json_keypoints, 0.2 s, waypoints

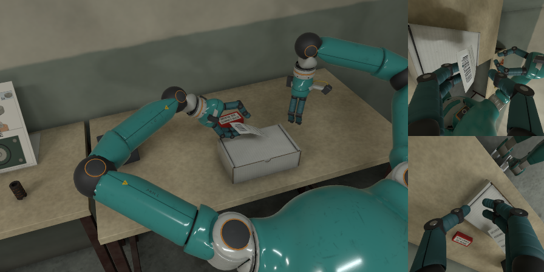R 454 -124 171, -2 2 -100, -73 68 3, 21, tips 0 -19 144, 12 19 146, -12 19 146. L 471 62 184, 1 -82 -57, 0 -57 82, 44, tips 0 31 145, 12 -30 146, -12 -30 146. Base. Camera -298 365 837, 74 -18 -65, -28 -96 -6
{"right": {"points": [457.4, -126.9, 290.5, 469.4, -138.5, 170.0, 439.5, -110.5, 171.2], "thumb": [0.0, -18.8, 144.1], "index": [11.5, 19.3, 145.8], "middle": [-11.5, 19.1, 145.8]}, "left": {"points": [470.6, 159.8, 253.3, 471.2, 43.2, 210.5, 471.3, 79.8, 158.3], "thumb": [0.0, 30.6, 145.5], "index": [11.5, -30.1, 146.4], "middle": [-11.5, -30.3, 146.4]}, "base": [0.0, 0.0, 0.000]}

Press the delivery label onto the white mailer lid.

{"right": {"points": [463.1, -101.4, 286.8, 481.7, -111.0, 166.2, 439.4, -87.1, 167.5], "thumb": [0.0, -23.4, 145.5], "index": [11.5, 22.4, 147.0], "middle": [-11.5, 22.3, 147.0]}, "left": {"points": [470.4, 132.0, 239.0, 471.5, 15.4, 196.5, 471.6, 51.9, 144.2], "thumb": [0.0, 30.4, 145.3], "index": [11.5, -29.4, 146.2], "middle": [-11.5, -30.7, 146.3]}, "base": [-0.1, 0.0, 0.000]}
